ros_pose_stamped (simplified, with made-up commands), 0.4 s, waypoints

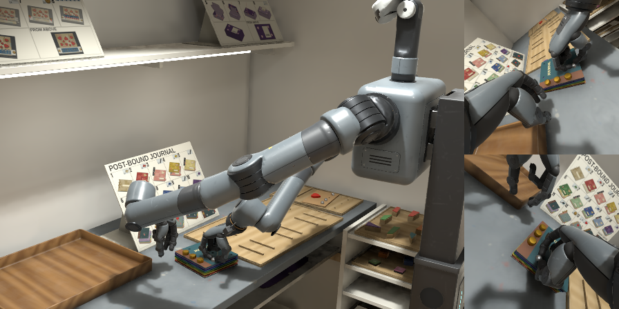R 499 202 34, 4 1 -100, 99 -13 4, 1, tips 16 32 107, 25 55 109, 6 44 66, -13 42 58. L 601 309 85, 0 0 -100, -18 98 0, 29, tips 17 -24 124, 26 -70 125, 6 -70 124, -13 -40 67. Base. Camera -352 1505 806, 50 -82 -27, -85 -53 3
right_pose: {position: {x: 0.4987, y: 0.2021, z: 0.0343}, orientation: {x: 0.752, y: 0.658, z: 0.018, w: 0.010}}
right_gripper: {position: 0.0007}
right_thumb: {thumb_x: 0.0165, thumb_y: 0.0323, thumb_z: 0.1069}
right_index: {index_x: 0.0247, index_y: 0.0551, index_z: 0.1090}
right_middle: {middle_x: 0.0056, middle_y: 0.0440, middle_z: 0.0655}
right_ring: {ring_x: -0.0134, ring_y: 0.0419, ring_z: 0.0584}
left_pose: {position: {x: 0.6008, y: 0.3087, z: 0.0847}, orientation: {x: 0.091, y: -0.996, z: -0.001, w: 0.002}}
left_gripper: {position: 0.0294}
left_thumb: {thumb_x: 0.0165, thumb_y: -0.0239, thumb_z: 0.1236}
left_index: {index_x: 0.0256, index_y: -0.0697, index_z: 0.1248}
left_middle: {middle_x: 0.0056, middle_y: -0.0700, middle_z: 0.1245}
left_ring: {ring_x: -0.0131, ring_y: -0.0403, ring_z: 0.0669}
base: {forward: 0.0000, left: 0.0000, turn_left: 0.000}

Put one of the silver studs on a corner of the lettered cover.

right_pose: {position: {x: 0.4988, y: 0.2022, z: 0.0312}, orientation: {x: 0.752, y: 0.658, z: 0.016, w: 0.010}}
right_gripper: {position: 0.0003}
right_thumb: {thumb_x: 0.0176, thumb_y: 0.0353, thumb_z: 0.1064}
right_index: {index_x: 0.0247, index_y: 0.0515, index_z: 0.1078}
right_middle: {middle_x: 0.0056, middle_y: 0.0440, middle_z: 0.0657}
right_ring: {ring_x: -0.0133, ring_y: 0.0420, ring_z: 0.0583}
left_pose: {position: {x: 0.6012, y: 0.3088, z: 0.0843}, orientation: {x: 0.091, y: -0.996, z: -0.001, w: 0.002}}
left_gripper: {position: 0.0295}
left_thumb: {thumb_x: 0.0166, thumb_y: -0.0240, thumb_z: 0.1237}
left_index: {index_x: 0.0261, index_y: -0.0703, index_z: 0.1248}
left_middle: {middle_x: 0.0056, middle_y: -0.0703, middle_z: 0.1251}
left_ring: {ring_x: -0.0133, ring_y: -0.0400, ring_z: 0.0663}
base: {forward: 0.0001, left: 0.0000, turn_left: 0.000}
